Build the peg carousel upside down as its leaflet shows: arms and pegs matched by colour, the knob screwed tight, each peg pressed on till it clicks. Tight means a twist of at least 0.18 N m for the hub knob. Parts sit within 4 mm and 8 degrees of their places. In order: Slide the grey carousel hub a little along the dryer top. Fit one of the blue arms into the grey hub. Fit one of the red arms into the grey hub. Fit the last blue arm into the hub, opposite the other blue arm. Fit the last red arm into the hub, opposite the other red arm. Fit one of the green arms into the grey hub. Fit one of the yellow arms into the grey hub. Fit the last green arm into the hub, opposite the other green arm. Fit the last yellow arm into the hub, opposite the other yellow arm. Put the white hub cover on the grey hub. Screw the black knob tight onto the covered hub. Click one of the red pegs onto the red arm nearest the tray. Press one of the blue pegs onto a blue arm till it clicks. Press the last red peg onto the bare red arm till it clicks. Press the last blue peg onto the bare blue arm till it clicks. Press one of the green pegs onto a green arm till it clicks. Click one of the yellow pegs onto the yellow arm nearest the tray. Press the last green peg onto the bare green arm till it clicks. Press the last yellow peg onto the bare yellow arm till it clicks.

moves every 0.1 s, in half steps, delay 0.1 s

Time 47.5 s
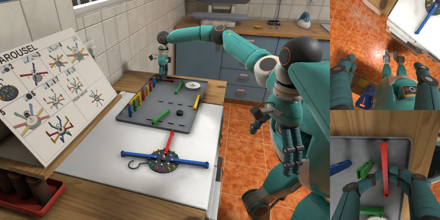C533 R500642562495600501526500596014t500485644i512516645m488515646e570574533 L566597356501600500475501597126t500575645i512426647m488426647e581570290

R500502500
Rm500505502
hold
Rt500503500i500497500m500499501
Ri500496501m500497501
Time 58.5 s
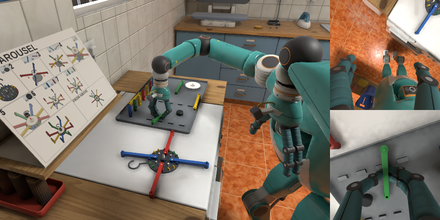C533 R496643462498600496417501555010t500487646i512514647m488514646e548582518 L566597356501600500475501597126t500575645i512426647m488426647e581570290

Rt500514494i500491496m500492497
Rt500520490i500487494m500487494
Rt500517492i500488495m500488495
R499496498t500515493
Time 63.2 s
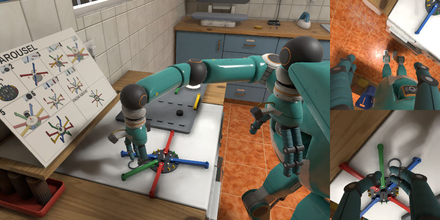C533 R477633390498600503448496585017t500484645i512518646m488518646e527582443 L566597356501600500475500597126t500575645i512426647m488426647e581570290

R483464612498482499500t500498500
R484470616500482500500
R484470616500480500500m500501501
R482470615499478498500
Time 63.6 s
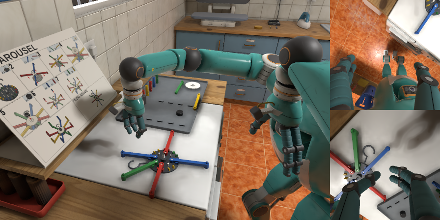C533 R474624414497600502438496578020t500481645i512518647m488517646e526578465 L566597356501600500475500597126t500575645i512426647m488426647e581570290

R481470617499478498500
R482470615498478499500
R482470615498478499500
R484470616498478499500
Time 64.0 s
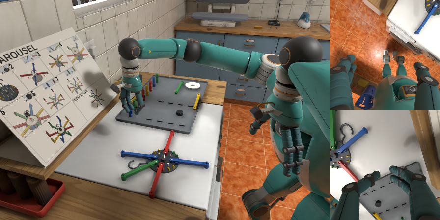C533 R470617439497600500426498567021t500481645i512518647m488519647e529576483 L566597356501600500475500597126t500575645i512426647m488426647e581570290

R484470616498478499500
R482470615500478500500
R482470613500478500500
R482470615498478499500
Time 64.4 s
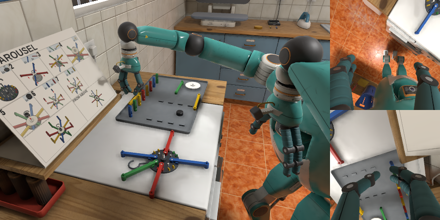C533 R466611465497600498415499553021t500481645i512518647m488519647e534573494 L566597356501600500475500597126t500575645i512426647m488426647e581570290

R483472612499478498500
R484484601501482498500
R484500587500486500500
R488524571500486500500
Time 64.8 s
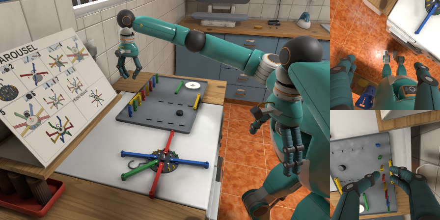C533 R463605490498600496408500540021t500481645i512518647m488519647e534570494 L566597356501600500475501597126t500575645i512426647m488426647e581570290

R492568543500486500500
R495600524502490501500
R497600510
R499586502500498500500
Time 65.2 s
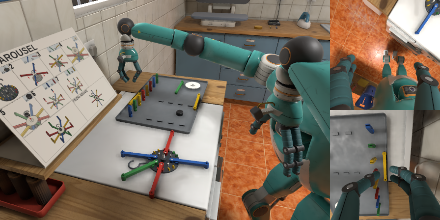C533 R461618501499600496405500531021t500481645i512518647m488519647e534576497 L566597356501600500475500597126t500575645i512426647m488426647e581570290

R501566496
R501546498
R500522500
hold
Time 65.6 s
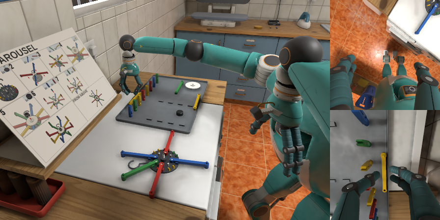C533 R461633501499600496405500530021t500481645i512518647m488519647e536583502 L566597356501600500475500597126t500575645i512426647m488426647e581570290

hold
hold
hold
R505512504498504501500
R511522505498506501500
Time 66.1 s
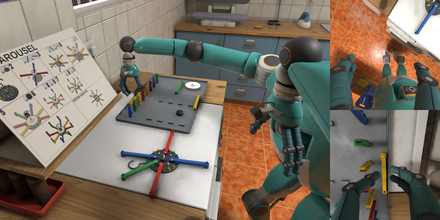C533 R461634501499600496405500530021t500481645i512518647m488519647e536584502 L566597356501600500475501597126t500575645i512426647m488426647e581570290

R509524505
R502518501
R500512500
R501508498
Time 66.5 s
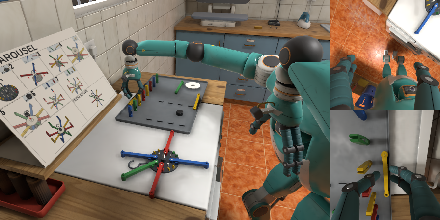C533 R463638502498600495406500533021t500481645i512518647m488519647e538586506 L566597356501600500475501597126t500575645i512426647m488426647e581570290

R509504498
R516500496
R521498493
R521500491
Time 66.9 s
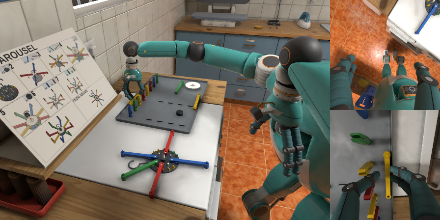C533 R464639501498600495406500533021t500481645i512518647m488519647e540586508 L566597356501600500475501597126t500575645i512426647m488426647e581570290

R521500493
R518500495
R504500499
R493502504
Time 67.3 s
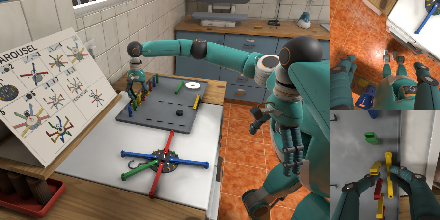C533 R469639499498600495406500533021t500481645i512518647m488519647e543585513 L566597356501600500475501597126t500575645i512426647m488426647e581570290

R491506504
R494512500
R498514499
R500512500
